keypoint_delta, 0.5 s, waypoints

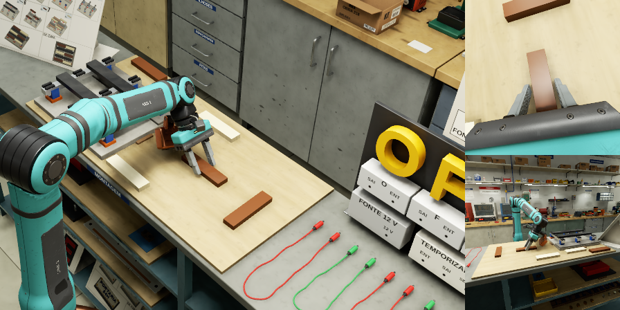R -16 1228 1344, 37 85 -38, -71 0 -70, 47. Camera 2119, 3 66 75, 100 -5 0

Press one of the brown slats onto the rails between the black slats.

R507494492489512519483513513
